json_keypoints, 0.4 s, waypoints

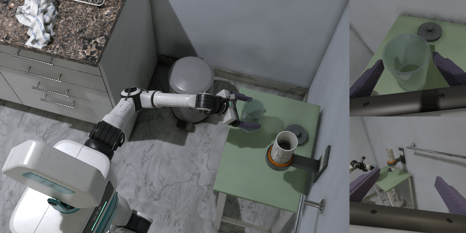R 359 -217 442, 54 81 -21, 76 -58 -28, 128. L 451 649 96, 64 43 -64, 56 -83 0, 112. Base. Camera 563 -213 1782, -21 39 -90, 91 40 -4
{"right": {"points": [294.0, -314.9, 467.7, 302.6, -174.3, 462.7, 415.8, -260.5, 421.9]}, "left": {"points": [374.4, 598.3, 173.2, 487.6, 594.3, 96.0, 414.1, 704.5, 96.1]}, "base": [0.0, 0.0, 0.000]}

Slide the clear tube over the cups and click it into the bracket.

{"right": {"points": [293.9, -315.1, 467.7, 302.4, -174.5, 462.9, 415.6, -260.7, 422.1]}, "left": {"points": [389.0, 607.4, 137.1, 502.5, 603.4, 60.4, 429.1, 713.6, 60.4]}, "base": [0.2, 0.0, 0.000]}
